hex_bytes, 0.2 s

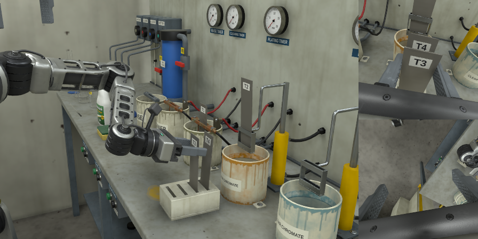R -262 34 638, 0 100 0, 34 0 94, 110. L 46 374 885, 89 26 37, 38 0 -92, 49. Camera 547, 0 32 95, 100 0 0

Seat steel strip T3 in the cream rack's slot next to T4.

800800800800800800000800800800800800800A4E
